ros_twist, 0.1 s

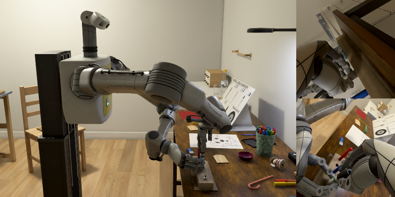R 546 -135 125, 0 -1 -100, 3 100 -1, 12, tips 16 34 134, 26 62 135, 7 63 136, -11 47 60. L 539 -141 57, 98 8 -20, -7 99 10, 11, tips 16 -34 134, 25 -62 136, 6 -60 135, -11 -58 132. Base. Camera 367 -1307 622, -4 97 -23, 100 4 -1

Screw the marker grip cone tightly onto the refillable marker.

right_twist: {linear: {x: 0.000, y: 0.004, z: 0.001}, angular: {x: -0.02, y: 0.03, z: -1.47}}
right_gripper: {position: 0.000}
right_thumb: {thumb_x: 0.000, thumb_y: 0.000, thumb_z: 0.000}
right_index: {index_x: 0.000, index_y: 0.000, index_z: 0.000}
right_middle: {middle_x: 0.000, middle_y: 0.000, middle_z: 0.000}
right_ring: {ring_x: 0.000, ring_y: 0.000, ring_z: 0.000}
left_twist: {linear: {x: 0.000, y: 0.000, z: 0.000}, angular: {x: 0.00, y: 0.00, z: 0.00}}
left_gripper: {position: 0.000}
left_thumb: {thumb_x: 0.000, thumb_y: 0.000, thumb_z: 0.000}
left_index: {index_x: 0.000, index_y: 0.000, index_z: 0.000}
left_middle: {middle_x: 0.000, middle_y: 0.000, middle_z: 0.000}
left_ring: {ring_x: 0.000, ring_y: 0.000, ring_z: 0.000}
cmd_vel: {linear: {x: 0.000, y: 0.000}, angular: {z: 0.00}}
